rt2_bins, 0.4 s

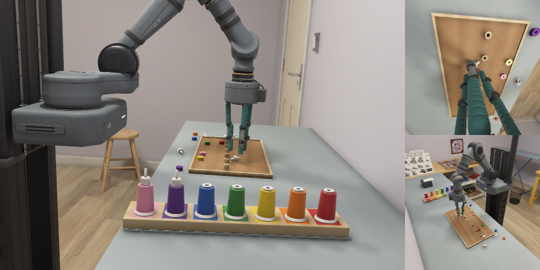R 487 195 52, 0 1 -100, -71 -70 -1, 34. Base. Camera 431 -924 335, -5 97 -22, 100 6 5

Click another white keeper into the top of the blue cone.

0 127 129 109 126 127 130 187 128 128 128
